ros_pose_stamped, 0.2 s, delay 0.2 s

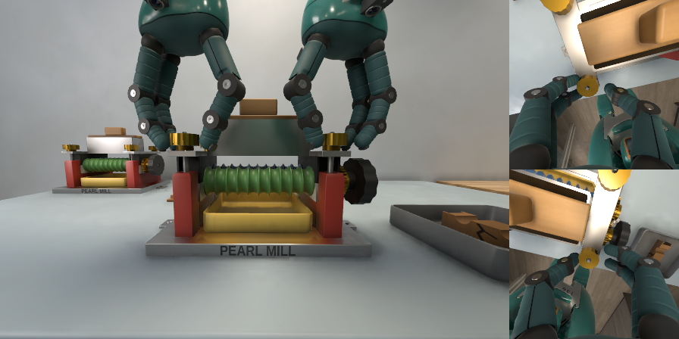R 377 -87 126, -1 1 -100, 32 -95 -1, 34, tips 0 -29 146, 12 22 147, -12 23 147. L 366 73 124, 0 0 -100, -31 -95 0, 33, tips 0 24 145, 12 -28 147, -12 -24 147. Base. Head 1 6. Camera 186 2 106, 99 1 -10, 1 -100 0
right_pose: {position: {x: 0.3769, y: -0.0866, z: 0.1259}, orientation: {x: -0.987, y: -0.160, z: 0.006, w: 0.005}}
right_gripper: {position: 0.0343}
right_thumb: {thumb_x: 0.0000, thumb_y: -0.0287, thumb_z: 0.1462}
right_index: {index_x: 0.0115, index_y: 0.0224, index_z: 0.1467}
right_middle: {middle_x: -0.0115, middle_y: 0.0231, middle_z: 0.1465}
left_pose: {position: {x: 0.3663, y: 0.0732, z: 0.1240}, orientation: {x: -0.988, y: 0.156, z: -0.002, w: 0.002}}
left_gripper: {position: 0.0325}
left_thumb: {thumb_x: 0.0000, thumb_y: 0.0236, thumb_z: 0.1454}
left_index: {index_x: 0.0115, index_y: -0.0283, index_z: 0.1475}
left_middle: {middle_x: -0.0115, middle_y: -0.0237, middle_z: 0.1468}
base: {forward: 0.0000, left: 0.0000, turn_left: 0.000}
head: {pan: 0.012, tilt: 0.101}

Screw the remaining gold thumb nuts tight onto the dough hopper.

right_pose: {position: {x: 0.3874, y: -0.0662, z: 0.1259}, orientation: {x: -0.987, y: -0.158, z: 0.005, w: 0.004}}
right_gripper: {position: 0.0238}
right_thumb: {thumb_x: 0.0000, thumb_y: -0.0174, thumb_z: 0.1436}
right_index: {index_x: 0.0115, index_y: 0.0226, index_z: 0.1467}
right_middle: {middle_x: -0.0115, middle_y: 0.0232, middle_z: 0.1465}
left_pose: {position: {x: 0.3923, y: 0.0867, z: 0.1248}, orientation: {x: -0.988, y: 0.157, z: -0.003, w: 0.000}}
left_gripper: {position: 0.0247}
left_thumb: {thumb_x: 0.0000, thumb_y: 0.0233, thumb_z: 0.1456}
left_index: {index_x: 0.0115, index_y: -0.0139, index_z: 0.1436}
left_middle: {middle_x: -0.0115, middle_y: -0.0220, middle_z: 0.1465}
base: {forward: 0.0001, left: -0.0002, turn_left: -0.001}
head: {pan: 0.009, tilt: 0.101}
